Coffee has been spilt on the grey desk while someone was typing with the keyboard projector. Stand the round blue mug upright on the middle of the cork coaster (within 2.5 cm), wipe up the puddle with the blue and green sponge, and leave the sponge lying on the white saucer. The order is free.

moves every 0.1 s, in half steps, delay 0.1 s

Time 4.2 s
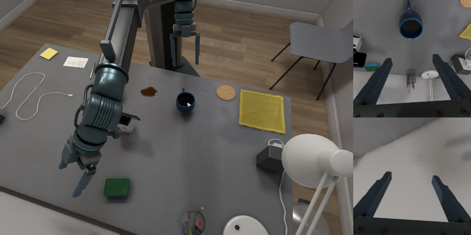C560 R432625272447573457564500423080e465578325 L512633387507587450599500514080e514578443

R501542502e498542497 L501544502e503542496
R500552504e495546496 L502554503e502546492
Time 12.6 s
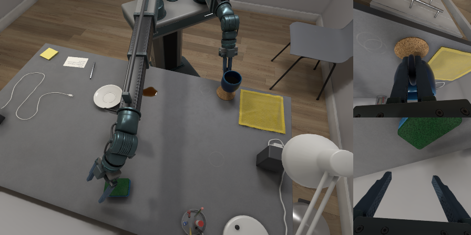C560 R432668272447573457564500423080e464622324 L567677411509587451598500519011e556622467

hold
hold
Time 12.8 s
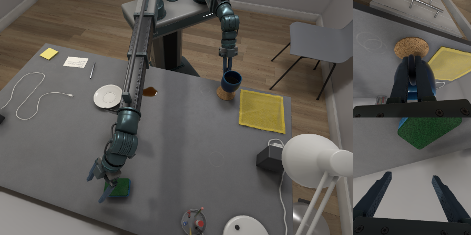C560 R432668272447573457564500423080e464622324 L567677411509587451598500519011e556622467

hold
R499500503 L499500503
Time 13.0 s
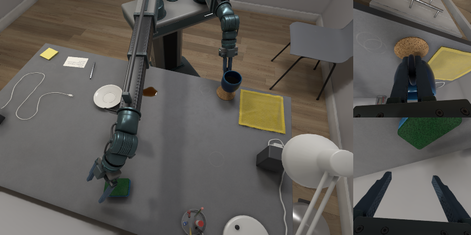C560 R432668272447573457564500423080e464622324 L567677411509587451598500519011e556622467

R499514503e502520499 L499514503e499520503
R499530503e502536499 L501530502e501536502
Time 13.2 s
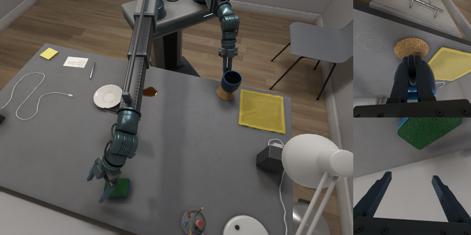C560 R432669272447573457564500423080e464622324 L567677411509587451598500519011e556622467

R501540502e502544499 L501538502e501544502
R501536502e502542499 L501536502e501542502
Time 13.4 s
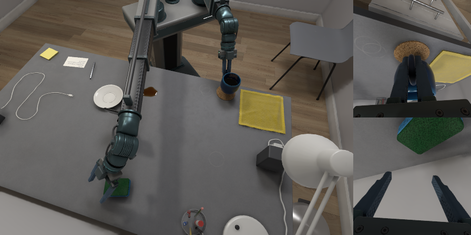C560 R432674272447573457564500423080e464628324 L567682411509587451598500519011e556628467

R502524503e502530499 L499524503e499530503
Le500512500
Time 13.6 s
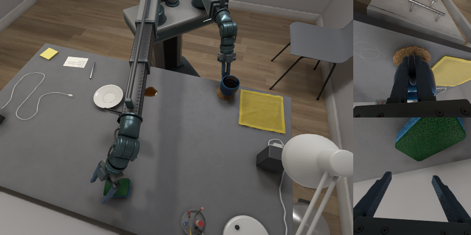C560 R432677272447573457564500423080e464630324 L567686411509587451598500519011e556630467

hold
hold
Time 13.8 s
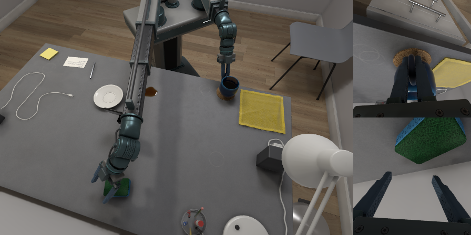C560 R432678272447573457564500423080e465632325 L567686411509587451598500519011e556632467

hold
L501498502498500501534
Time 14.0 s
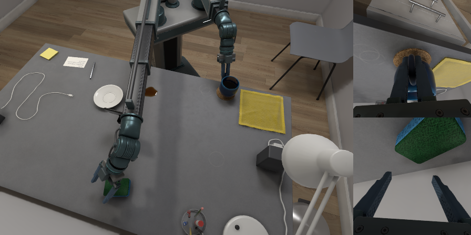C560 R432678272447573457564500423080e465632325 L567686411509587451598500519011e556632467

hold
L501496502
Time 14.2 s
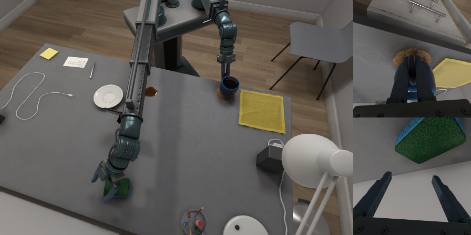C560 R432678272447573457564500423080e465632325 L567686411509587451598500519011e556632467

hold
hold
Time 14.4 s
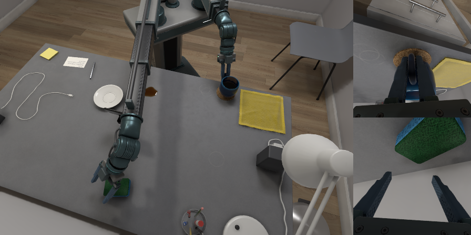C560 R432678272447573457564500423080e465632325 L567686411509587451598500519022e556632467

hold
hold
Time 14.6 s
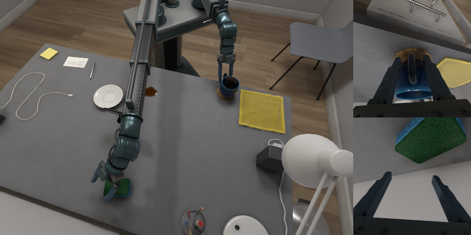C560 R432678272447573457564500423080e465632324 L567686411509587451598500519045e556632467

hold
hold
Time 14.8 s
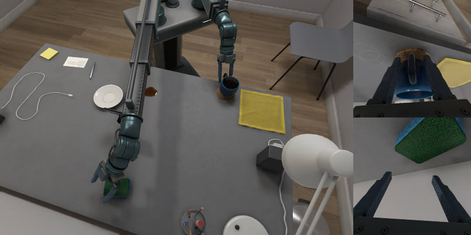C560 R432678272447573457564500423080e465632324 L567686411509587451598500519045e556632467

hold
R499494503 L501496502
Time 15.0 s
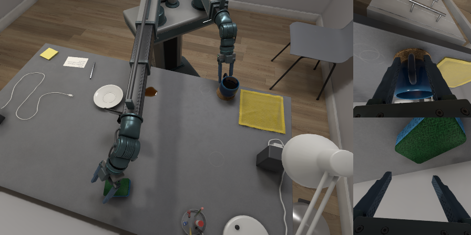C560 R432678272447573457564500423080e465632324 L567686411509587451598500519045e556632467

R499482503e500488500 L501486502e499488498
R501466502e501470497 L499468503e499470498
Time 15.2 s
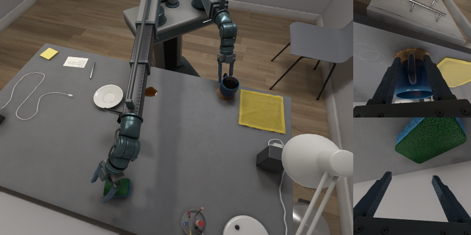C560 R432678272447573457564500423080e465632325 L567686411509586451598500519045e556632467

R501448502e502458499 L499450503e498458501
R501438502e505454502 L501440502e498454505
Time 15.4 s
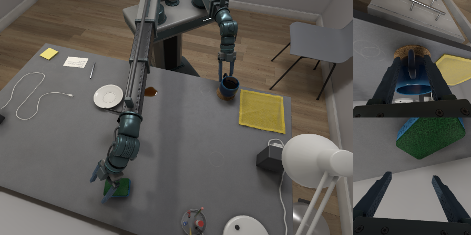C560 R432674272447573457564500423080e465629325 L567682411509586451598500519045e556629467

R501436502e506454503 L501438502e498454505
R501440502e503454501 L501442502e499454503
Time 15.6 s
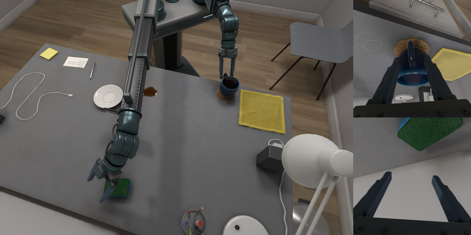C560 R432667272446572456564500423080e465621325 L567675411509586449598500519045e556621468

R499442503e502454499 L499442503e498454501
R499448503e499454498 L501450502e500454496
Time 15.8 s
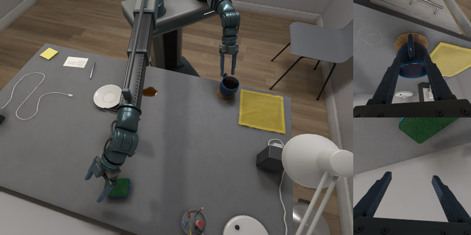C560 R432663272446572456564500423080e465619325 L567671411509586449598500519045e556619468

R499460503e495460496 L501462502504500500500e501460490
L501480502
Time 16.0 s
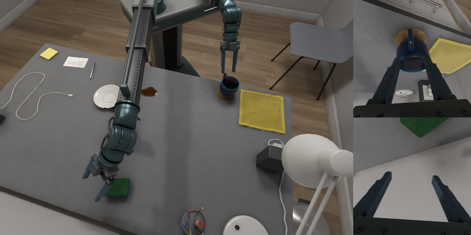C560 R432658272447573456564500423080e465612325 L567666411509586451598500519045e556612467

hold
R501498502
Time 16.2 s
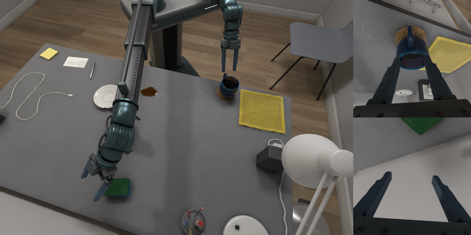C560 R432657272447573457564500423080e464611325 L567665411509587451598500519045e556611467

hold
hold
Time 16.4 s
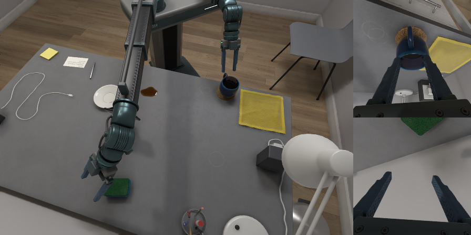C560 R432658272447573457564500423080e464611325 L567666411509587451598500519045e556611467

R504496503499504498500 L509496504
R506500503500508496500 L523496508
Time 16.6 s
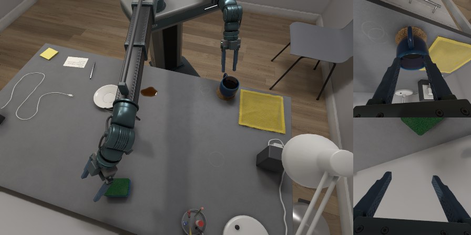C560 R432658272447573457563500422080e465611324 L567666411509587451598500519045e556611467

R510504506501514493500 L544496512
R516508507501518490500 L563496518
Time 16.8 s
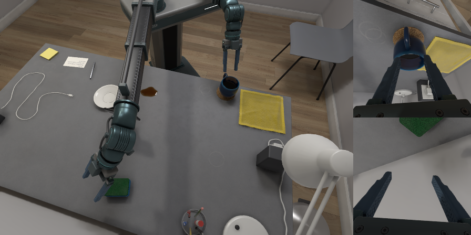C560 R433658272447574459561499420080e465611324 L570666412509586451598500519045e557611468

R519510510502524487500 L578496521
R522512511500528484500 L589498524500498500500
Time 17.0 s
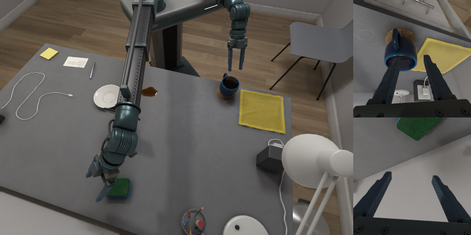C560 R435660273447576463555497416080e466611322 L577666414509586451598500518045e562611469

R525514511500530484500 L594498526
R526514511498530485500 L591498525
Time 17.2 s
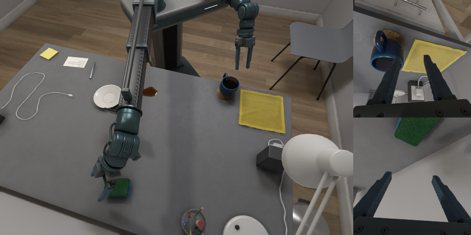C560 R437661274448580469545494411080e468611319 L586666416509587451598500519045e569611470

R525512509497530483500 L594498526
R525512509496528484500 L591498525
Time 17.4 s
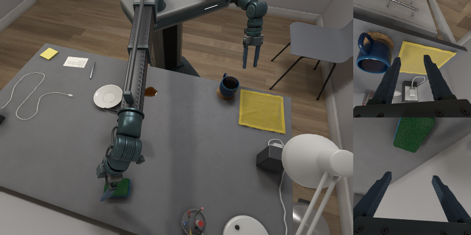C560 R440664275450583475532491406080e470611316 L599666419509587451598501519045e580611473

R521510509497526486500 L583498522
R520508507496522489500 L571498520500498500500
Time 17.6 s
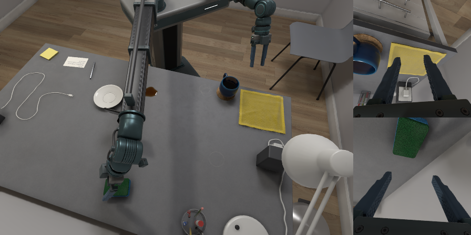C560 R442665275452585478525489404080e470611315 L605666421509586451598501519045e584611473

R513504507497516490500 L552498515
R509500504497510495500 L533496509
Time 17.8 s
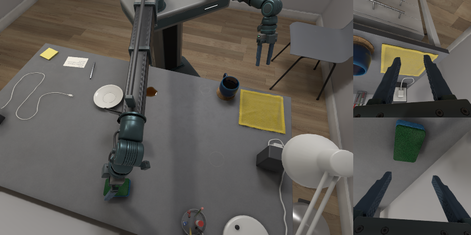C560 R444666276454586480517487402080e471611314 L612666423509586451598501520045e590611474

L515496506
R501496502
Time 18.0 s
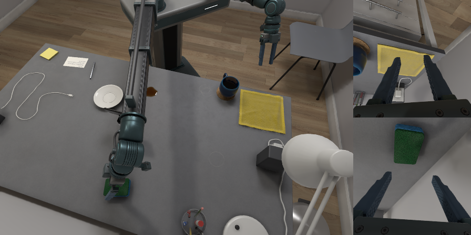C560 R445666276455587481514486402080e471611313 L615666424509587451598501520045e593611475

R499496503500500500500
L501496502
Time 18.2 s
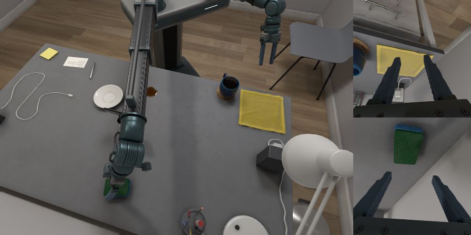C560 R445666276455587481513486402080e471611313 L615666424510587451598501520045e594611475

hold
hold
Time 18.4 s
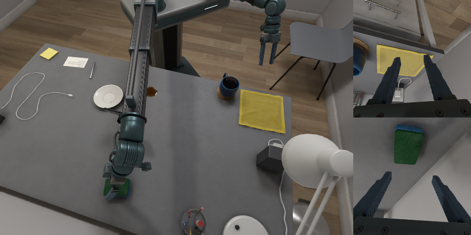C560 R445666276455587481513486402080e471611313 L615666424510587451598500520045e594611475

R501500502 L499502503
R501512502e499516498 L499512503e499516498
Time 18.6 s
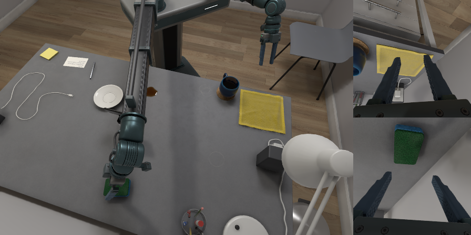C560 R445666276455587481513486402080e471611313 L615666424510586451598500520045e594611475

R501528502e499532498 L501528502e499532498
R499544503e496542497 L500544500e500542496
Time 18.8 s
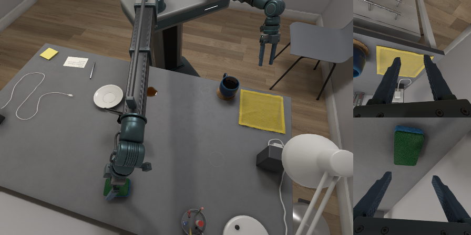C560 R445669276455587481513486402080e471614313 L615669424510587451598500520045e594614475

R499556503e493546495 L501556502e502546492
R499556503e493546495 L499556503e501546493
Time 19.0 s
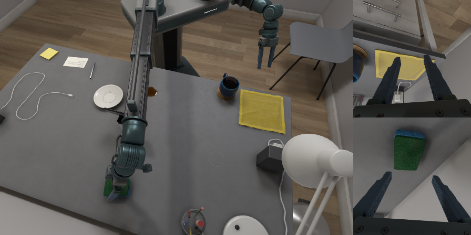C560 R445675276456588481513486402080e471619313 L615674424509587452598500520045e594619474

R501550502e496546497 L499552503e500546496
R501550502e499546498 L499552503e501546497
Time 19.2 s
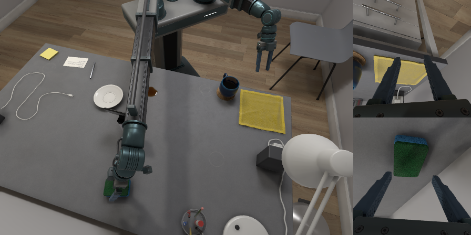C560 R445679276456588482513486402080e470622313 L615678424509587452598500520045e594622474

R501550502e499546498 L501550502e499546498
R501544502e502546499 L501546502e499546503
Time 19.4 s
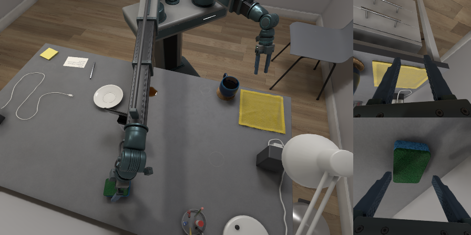C560 R445684276456588482513486402080e471627313 L615683424509587452598500520045e594627474

R501532502e505540502 L501532502e497540506
hold
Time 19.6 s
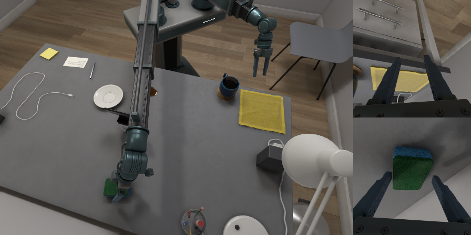C560 R445688276455588481513486402080e471632313 L615688424510587452598500520045e594632474

hold
hold
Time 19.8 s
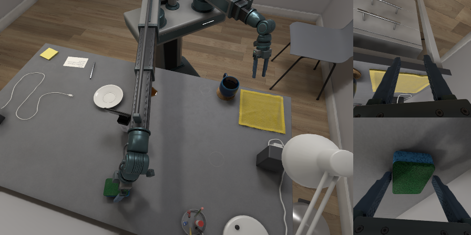C560 R445690276455587481513486402080e471635313 L615689424510586451598500520045e594635475

hold
R499496503500500500492
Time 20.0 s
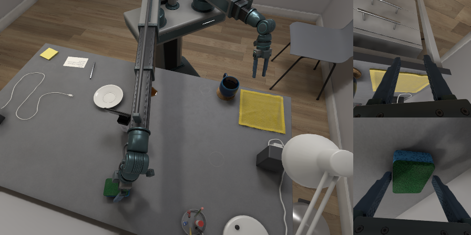C560 R445689276455587481513486402080e471634313 L615689424510586451598500520045e594634475

R498498508504500500500
R498500517509500500500
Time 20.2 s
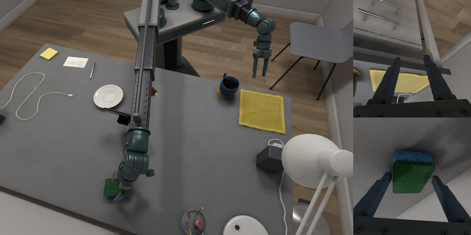C560 R445690276455587481513486402080e471634313 L615689424510587451598500520045e594634475

R497502527513500499500
R496502534517500497500
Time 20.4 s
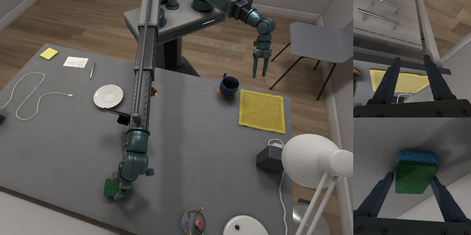C560 R445690278455588485513490401072e471634313 L615689424510587451598500520045e594634475

R498500533515500498500
R499498523511500499500
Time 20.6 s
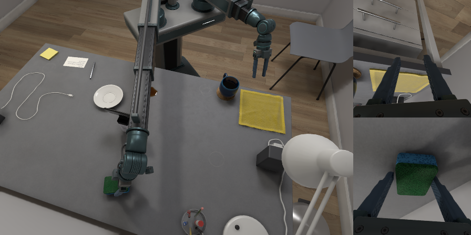C560 R444691282456589490513496401072e470634313 L615689424510587451598500520045e594634475

R501498513506500499500
hold
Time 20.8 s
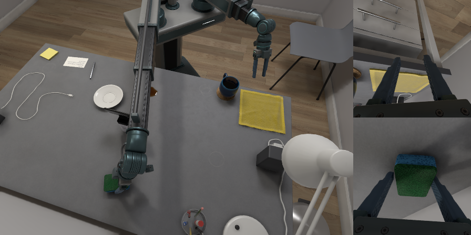C560 R444691284456590493514499401072e470634313 L615689424510587451598500520045e594634475

R499496503
R499496503500500500471
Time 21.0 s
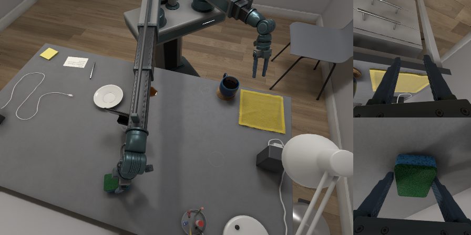C560 R444691284456590494513500401072e470634313 L615689424510587451598500520045e594634475

hold
hold
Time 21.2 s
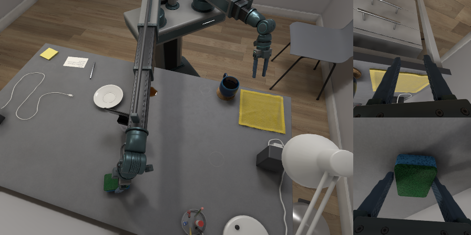C560 R444691284456590494514500401072e470634313 L615689424510587451598500520045e594634475

hold
hold
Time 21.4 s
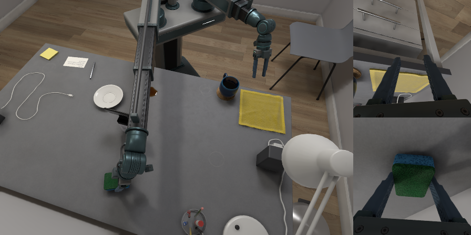C560 R444691284456590494513500401057e470634313 L615689424510587451598500520045e594634475

hold
R501496502500500500495
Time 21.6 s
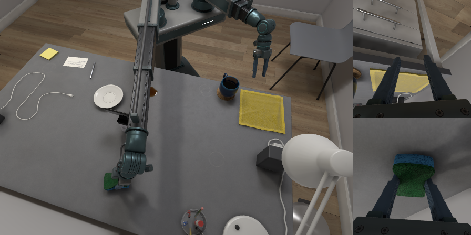C560 R444691284456590494513500401045e470634313 L615689424510586451598500520045e594634475

hold
hold
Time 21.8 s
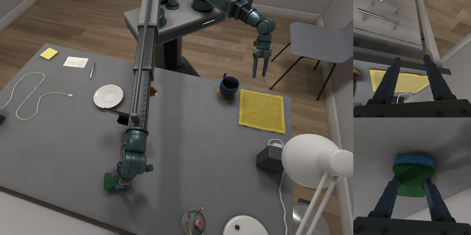C560 R444691284456590494513500401043e470634313 L615689424510587451598500520045e594634475

hold
hold
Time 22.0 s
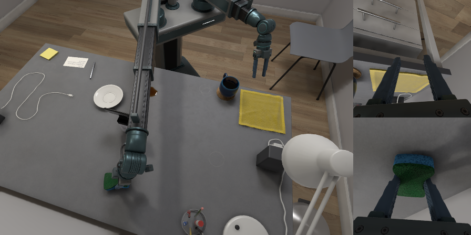C560 R444691284456590494513500401043e470634313 L615689424510587451598500520045e594634475

hold
R507490508498502505500
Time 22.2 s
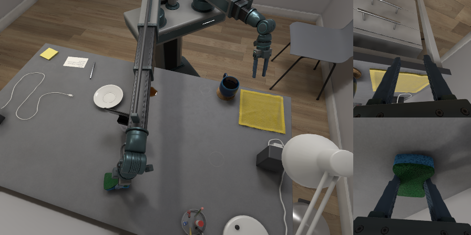C560 R444691284456590494513500401043e470634313 L615689424510587451598500520045e594634475

R515484515498502513500
R533472530498506522500
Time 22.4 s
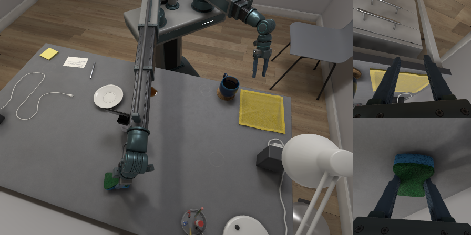C560 R446690285453588494513500401043e473634315 L615689424510587451598500520045e594634475

R547464547497510527500
R564466563497512524500
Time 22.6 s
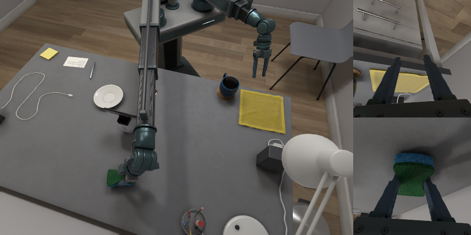C560 R449688288447584494510500401043e477634316 L615689424510587451598500520045e594634475

R569476574499514514500
R572488584501518506500
